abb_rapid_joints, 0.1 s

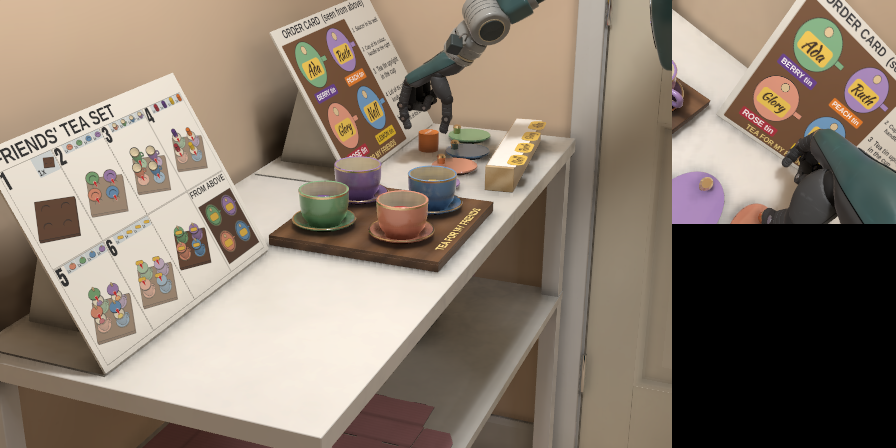R joints 34 85 -65 94 53 -28 44, 472 -488 869, -1 -1 -100, 98 -21 0, 35, tips 15 12 125, 15 81 126, 6 44 74, -10 40 66, -21 39 59. Torso joints 767. Base. Camera 141 1422 1433, 24 -90 -36, -97 -25 -2
MoveAbsJ [34.0,85.1,-65.2,94.0,53.2,-27.9,44.3], vmax, fine, tool0;
g_MoveTo 35.5;
Set_thumb [15.0,11.8,124.8];
Set_index [15.3,80.9,125.7];
Set_middle [6.2,43.6,74.4];
Set_ring [-9.8,40.3,65.9];
Set_little [-21.0,38.7,59.5];
Set_torso [766.8];
Set_base [0.0,0.0,0.0];

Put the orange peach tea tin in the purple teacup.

MoveAbsJ [35.6,82.5,-65.1,81.9,68.8,-25.4,26.9], vmax, fine, tool0;
g_MoveTo 36.6;
Set_thumb [15.0,10.8,124.8];
Set_index [15.3,79.9,125.7];
Set_middle [6.2,43.9,73.1];
Set_ring [-9.9,40.3,65.9];
Set_little [-21.0,39.7,59.7];
